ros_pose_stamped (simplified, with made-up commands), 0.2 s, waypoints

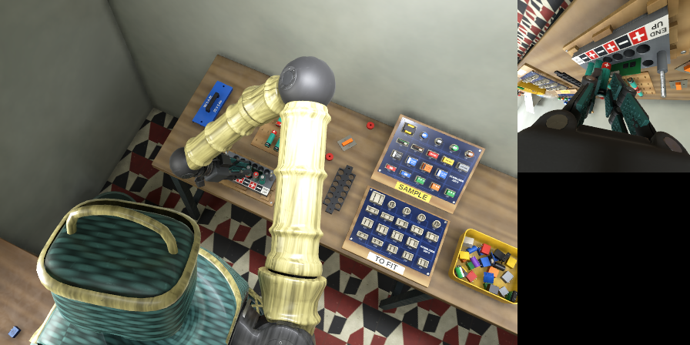R 531 47 913, 40 -55 -73, 81 59 0, 17. Base. Camera 64 -168 2269, 33 11 -94, 34 -94 1
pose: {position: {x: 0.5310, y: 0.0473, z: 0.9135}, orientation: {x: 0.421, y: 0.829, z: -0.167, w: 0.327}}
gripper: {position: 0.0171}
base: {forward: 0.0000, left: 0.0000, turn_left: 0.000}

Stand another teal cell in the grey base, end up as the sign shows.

pose: {position: {x: 0.5298, y: 0.0458, z: 0.9073}, orientation: {x: 0.397, y: 0.834, z: -0.163, w: 0.347}}
gripper: {position: 0.0002}
base: {forward: -0.0001, left: 0.0000, turn_left: 0.000}
